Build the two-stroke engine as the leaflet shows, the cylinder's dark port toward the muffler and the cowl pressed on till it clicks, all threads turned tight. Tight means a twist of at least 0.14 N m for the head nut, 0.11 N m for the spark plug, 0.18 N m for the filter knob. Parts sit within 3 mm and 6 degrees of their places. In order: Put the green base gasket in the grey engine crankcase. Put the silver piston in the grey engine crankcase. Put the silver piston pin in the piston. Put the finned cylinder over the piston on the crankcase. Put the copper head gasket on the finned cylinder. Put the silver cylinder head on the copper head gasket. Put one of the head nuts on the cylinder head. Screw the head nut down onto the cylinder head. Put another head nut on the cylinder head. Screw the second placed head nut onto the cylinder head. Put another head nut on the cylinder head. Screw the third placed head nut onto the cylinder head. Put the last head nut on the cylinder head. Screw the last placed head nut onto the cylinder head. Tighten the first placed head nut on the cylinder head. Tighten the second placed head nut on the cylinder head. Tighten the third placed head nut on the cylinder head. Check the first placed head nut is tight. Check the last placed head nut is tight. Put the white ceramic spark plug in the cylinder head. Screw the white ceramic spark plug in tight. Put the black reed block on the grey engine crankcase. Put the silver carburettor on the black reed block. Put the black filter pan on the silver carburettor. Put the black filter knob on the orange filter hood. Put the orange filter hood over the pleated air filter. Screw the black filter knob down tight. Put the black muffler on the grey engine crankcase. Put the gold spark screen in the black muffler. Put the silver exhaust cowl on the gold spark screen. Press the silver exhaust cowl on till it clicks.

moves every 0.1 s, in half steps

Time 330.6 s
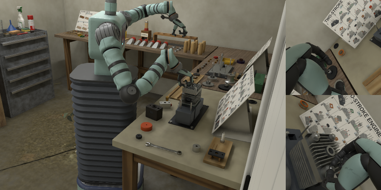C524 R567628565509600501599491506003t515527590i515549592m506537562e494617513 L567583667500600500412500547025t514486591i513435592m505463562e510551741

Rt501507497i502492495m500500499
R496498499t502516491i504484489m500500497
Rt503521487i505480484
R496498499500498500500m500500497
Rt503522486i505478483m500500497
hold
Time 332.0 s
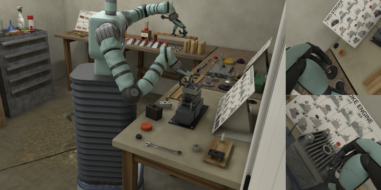C524 R567628565509600499597491479003t512528591i516549593m506537553e496622522 L567583667500600499412500547025t514486591i513435592m505463562e510551741

R497500497500532500500
R497500497500530500500
R497500497498530499500
R497500497500530500500
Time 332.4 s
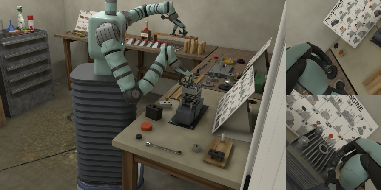C524 R567628565508600496590491458003t511528591i516549593m506538552e497627533 L567583667500600499412500547025t514486591i513435592m505463562e510551742

R495500496500532500500
R495500496500532500500e501514559
R495500496500532500500
R493500496500530500500
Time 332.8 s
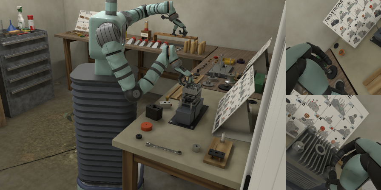C524 R567628566507600495578491438003t509528590i516549593m506538552e497631546 L567583667500600499412500547025t514486591i513435592m505463562e510551741

R493500496500518500500
Rt511522485
hold
hold
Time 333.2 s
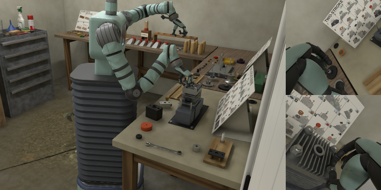C524 R567628566506600494573491432003t510528590i516549593m506538552e497631551 L567583667500600499412500547025t514486591i513435592m505463562e510551741

R497496497
hold
hold
hold
R496498499
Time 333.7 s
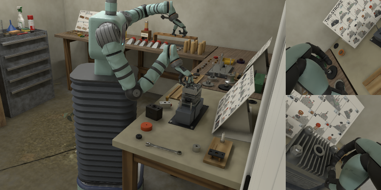C524 R567628566506600494573491432003t511528591i516549593m506538552e497631551 L567583667500600499412500547025t514486591i513435592m505463562e510551742

hold
hold
hold
R497498497500498500500t510522486
R495498496500494500500t505511494i501488492
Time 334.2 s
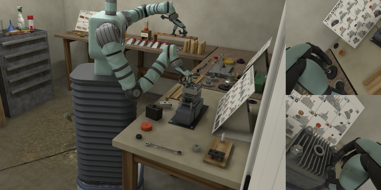C524 R567628566506600494574491433003t511528591i516549593m506538552e497631551 L567583667500600499412500547025t514486591i513435592m505463562e510551742

R494500494500490500500t499500500i500500501
Rt499499500i499502500
R497500495500500500500t498497500i496504501
R497500497t499496500i498503499
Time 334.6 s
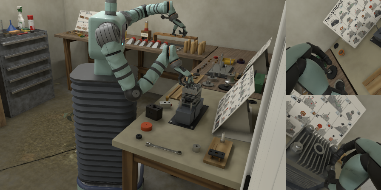C524 R566628565507600494576491435005t511527590i517551593m506538552e497631548 L567583667500600499412500547025t514486591i513435592m505463562e510551742

Rt499495500i499504500
Rt501495500i499508499m500499504
Rt502497500i498506499m500499505
R498496499500498500500t503499500i498503499
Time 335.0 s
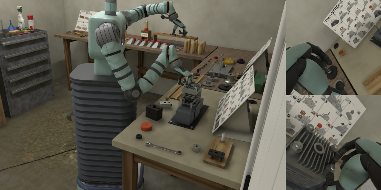C524 R566628565507600494576491436013t512522590i515558592m506537556e497631548 L567583667500600499412500547025t514486591i513435592m505463562e510551741

R499496498500484500500i499499499m500500505
R499498498500468500500m500500505
R497498497500458500500t501500500e503476409
R497496495502454499500m499500503
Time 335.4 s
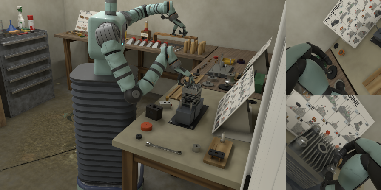C524 R566628565508600495590491457012t514522590i515556591m506537561e497628536 L567583667500600499412500547025t514486591i513435592m505463562e510551741

R499496496502456501500
R499496498502462501500
R498496499502470501500
R498496499502478501500
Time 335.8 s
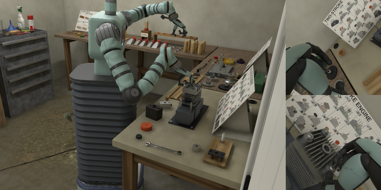C524 R566628565508600498598492481012t514522590i515556591m505537562e496622521 L567583667500600499412500547025t514486591i513435592m505463562e510551742

R498496499501488498500
R498498499501496498500
R498498499
hold
Rt500502500i500497500
R498498499500498500500t500505500i500495500
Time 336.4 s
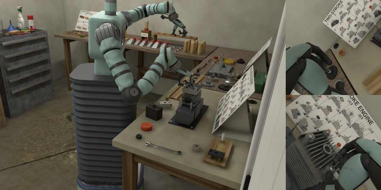C524 R566628565509600499598491485011t514523590i515556591m505537562e496621519 L567583667500600499412500547025t514486591i513435592m505463562e510551741

hold
Ri500495500
R496496499500502500500i500495500
Rt500501500i500495500
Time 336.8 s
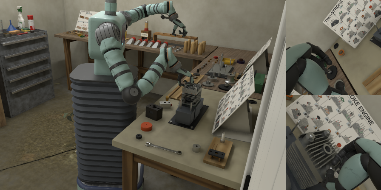C524 R566628565509600499599491485004t514527590i515551592m505537562e496621519 L567583667500600500412500547025t514486591i513435592m505463562e510551741

R498498499500498500500t500502500i500499500
R498498499500498500500t500502500
R498498499500502500500t501502498i501495497
R498498499m500500499
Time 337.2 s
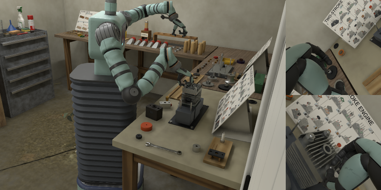C524 R566628565509600499599491485003t514528590i515550592m505537562e496621519 L567583667500600499412500547025t514486591i513435592m505463562e510551741

R498498499500498500500t500502499i501494498m500500498
Rt500503499i501494497
Rt500504499i501494497m500500498
Rt500505498i501493496
Rt501506498
Ri502492496m500500499
hold
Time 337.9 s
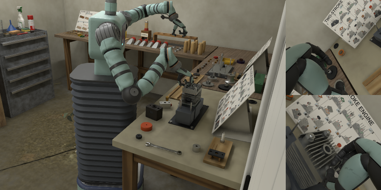C524 R567628565509600499599491486003t515528590i516549592m505537559e496621519 L567583667500600500412500547025t514486591i513435592m505463562e510551742

R498498499500498500500t501507497i502490495m500500499
hold
Rt500509496i501489494m500500499
hold
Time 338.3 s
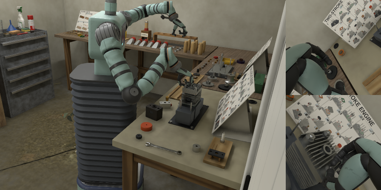C524 R567628565508600499599491487003t514528590i515549592m505537558e496620519 L567583667500600499412500547025t514486591i513435592m505463562e510551741

Rt501510495i502488493m500500499
R496498499
R496498499500498500500t502511494i502487492m500500499
hold
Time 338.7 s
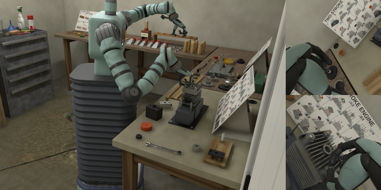C524 R567628565508600499599492488002t514528590i518548592m505537557e496620518 L567583667500600500412500547025t514486591i513435592m505463562e510551741

R496500499500498500500t502512494
R497500497
Rt504514493i502486491m500500499
hold
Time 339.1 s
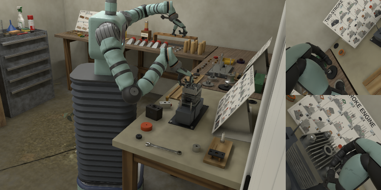C524 R567628565508600499599492489002t513528590i516549592m505537556e496620518 L567583667500600499412500547025t514486591i513435592m505463562e510551742

R497500497501504498500t504515492i502485490
R497500497501516498500e504506514
R495500496500528500500t504516491i503484489m500500499
R496500499500532500500
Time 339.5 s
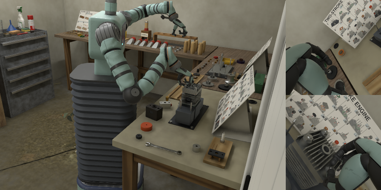C524 R567628565509600498596491475002t513528590i517549592m505537556e497622522 L567583667500600499412500547025t514486591i513435592m505463562e510551742

R496500499500530500500t505517490i503483488
R495500496500528500500
R495500496500528500500t506518489i503481487m500501499
R495500494500530500500
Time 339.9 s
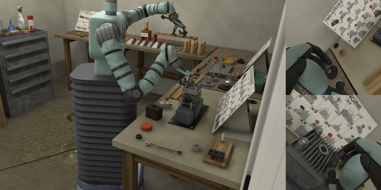C524 R567628566508600496589492455003t511528590i516549592m505537555e497627533 L567583667500600499412500547025t514486591i513435592m505463562e510551742

R494500494500530500500t507519488i504480486e501516551
R493500496500530500500
R493500496500530500500t508520487i504480485
R494500494500530500500
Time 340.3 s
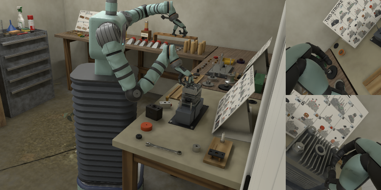C524 R567628566506600495577492437003t511528590i516549592m505538554e497630545 L567583667500600499412500547025t514486591i513435592m505463562e510551741

R494500494500526500500t509521486i504479484m500500499
R492500493498516499500
Rt509522485i505478483
Rt501519487i505478482
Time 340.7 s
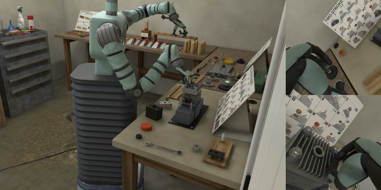C524 R568628565506600494571492430000t519545580i516545591m505538553e497631552 L568583667500600499412500547025t514486591i513435592m505463562e510551741

R487498496501502498500t500509497i505478483m500500499
Rt499501504i505481485
Rt499501505i504481486
Rt499501503
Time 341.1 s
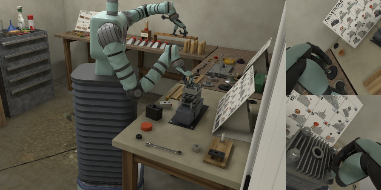C524 R568628565506600494570492429000t518549580i516544591m505538553e497631552 L568583667500600499412500547025t514486591i513435592m505463562e509551742

Rt500502502i505480483
Ri505479482
R492496498t500501501
hold
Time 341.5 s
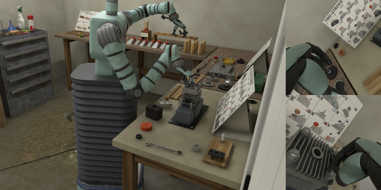C524 R568628565506600494570492429000t518549580i516542591m505538553e498631552 L567583667500600500412500547025t514486591i513435592m505463562e509551742

Rt500504500i505479481
hold
hold
R494496498t500502502i505481483m500501499
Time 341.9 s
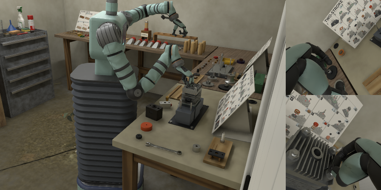C524 R568628564506600494570492429000t518549580i516542591m505538553e498631552 L567583667500600500412500547025t514486591i513435592m505463562e509551742

Rt499499505i503484488m500501498
Rt499496507i503488492
R494496500t498492508i502492495m500501498
Rt498489509i501496497
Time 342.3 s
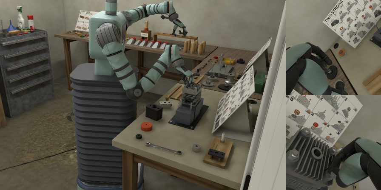C524 R568628565506600494570491429000t517547581i516542592m505539550e498631552 L567583667500600499412500547025t514486591i513435592m505463562e510551742

Rt498489509i501496497m500499501
R496496499m500498504
Rm500498505
Rm500499505
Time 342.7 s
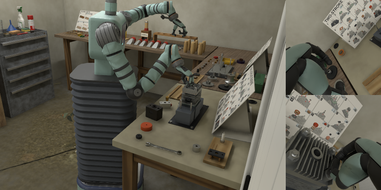C524 R568628565506600494570491430000t517544582i516542593m505537554e499631552 L567583667500600499412500547025t514486591i513435592m505463562e510551742

hold
hold
Rm500500501
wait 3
R494498498500494500500t498491507i500497497m500500501
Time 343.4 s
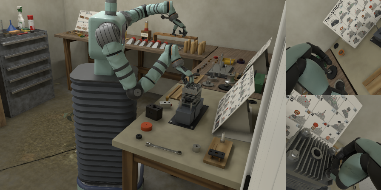C524 R568628565506600494571491430000t517544582i516542593m505537557e499631552 L567583667500600499412500547025t514486591i513435592m505463562e510551742

R492498500500488500500t498486508i500503498m500500502
Rt498481509i499511498
R492498498500500500500t498480508i498513498m500500502
Ri499509499m500500502
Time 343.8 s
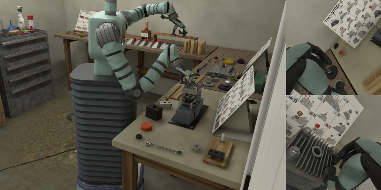C524 R567627565506600494574491433003t515530588i515553591m505537559e498631550 L567582667500600499412500547025t514486591i513435592m505463562e510551742

Rt499488503
Rt500492502m500500503
Rt500498501i500501500
Rt500501500
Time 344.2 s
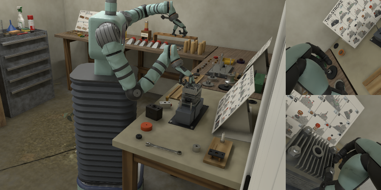C524 R567628565506600494573491433013t514521591i514556592m505536562e498631550 L567583667500600499412500547025t514486591i513435592m505463562e510551741

hold
R497496497
R497496497
hold
hold
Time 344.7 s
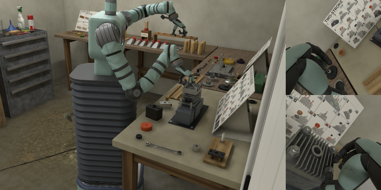C524 R567628565506600494573491433012t514522591i514557592m505536562e498631550 L567583667500600499412500547025t514486591i513435592m505463562e510551741

R496482499500492500500
R494470498500482500500
R492476498501470498500
R492488498501458498500e502484419
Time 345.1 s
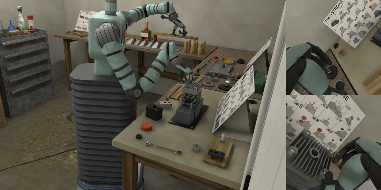C524 R567624565507600495582491443012t514522591i514557592m505536562e498630547 L567583667500600499412500547025t514486591i513435592m505463562e510551741

R492496498500452500500e501474400
R492498498502452501500e499468401
R494500498502456501500
R496504499502464501500
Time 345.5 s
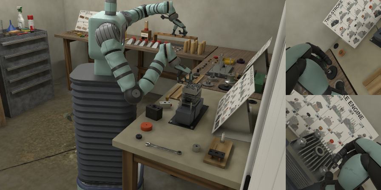C524 R566624565509600497596491475012t514522591i514557592m505536562e498624526 L567583667500600499412500547025t514486591i513435592m505463562e510552741

R496514499502480501500
R496524499
R498518499
hold
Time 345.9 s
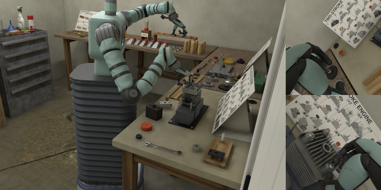C524 R565628565509600498598491484012t514522591i514557592m505536562e495623521 L567583667500600499412500547025t514486591i513435592m505463562e510551741

hold
hold
hold
R500498500500498500500t500503500i500497500
R504498501t501505500i501495500
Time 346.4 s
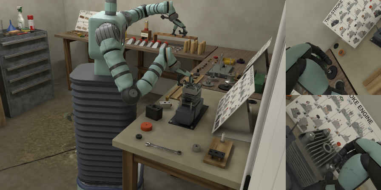C524 R566628565509600499598491485010t514523591i514555592m505536562e495623521 L567583667500600499412500547025t514486591i513435592m505463562e510551741

Ri501495500
Ri501495500
Ri500495500
Rt500501500i500495500
Rt500502500i500500499
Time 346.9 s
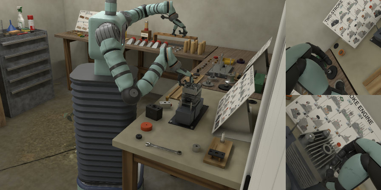C524 R566628565509600499598491485003t515528591i515550593m505536562e495622521 L567583667500600499412500547025t514486591i513435592m505463562e510551741

Rt500503500i500500499
Rt500502498i501495497
Rt500502498i501494498m500500499
R499498498500498500500i501493497m500500498
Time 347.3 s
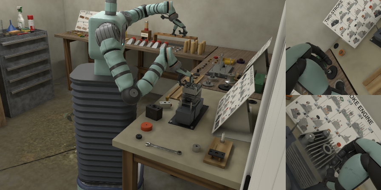C524 R566628565509600499598491485002t515528590i515550592m505537562e495622521 L567583667500600499412500547025t514486591i513435592m505463562e510551741

Rt500503499i501493497
Ri501493497m500500498
Rt500505498
Ri501492496
R496500499500502500500t501506498m500500499
Rt501507497i502491495
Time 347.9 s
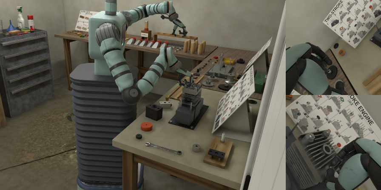C524 R566628565509600499598491485002t515528590i515550592m505537559e495622521 L567583667500600499412500547025t514486591i513435592m505463562e510551742

hold
Rt501508496i502490494m500500499
hold
Rt501509496i502489494m500500499
hold
R496498499501502498500t501510495i502487493m500500499
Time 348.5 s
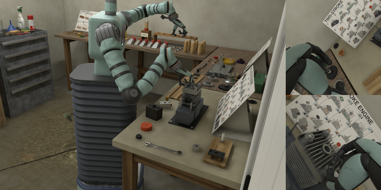C524 R566628565509600499598491484002t516528590i517550592m505537558e495622521 L567583667500600500412500547025t514486591i513435592m505463562e510551741

hold
R498500501500502500500t501511494i501487492
hold
Rt501513493i500486491m500500499
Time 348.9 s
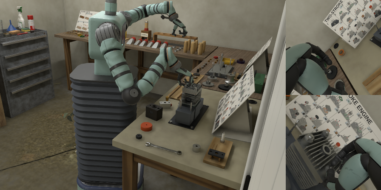C524 R567628565509600498598491483002t514528590i515549592m505537557e496623521 L567583667500600499412500547025t514486591i513435592m505463562e510551741

hold
R494500498500502500500t503514492i503485490
R496500499500512500500
R496500499500522500500t502515491i502484489m500501499
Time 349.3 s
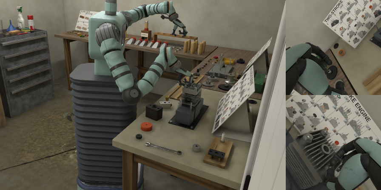C524 R566628565509600498597491477002t514528590i516549592m505537556e496623523 L567583667500600500412500547025t514486591i513435592m505463562e510551741

R496500501500528500500
R496500499500530500500t503516491i502483488e504518547
R496500499502530501500
R496500499500532500500t505517490i503481487m500500499
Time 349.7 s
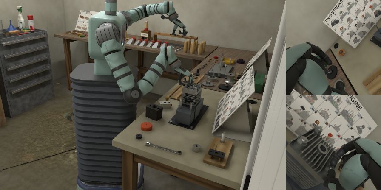C524 R566628565508600497589491456003t512528590i517550592m505538555e496628533 L567583667500600499412500547025t514486591i513435592m505463562e510551742

R494500498500532500500
R495500496500532500500t507518489i503480486
R493500496500532500500t508519488
R493500496500530500500
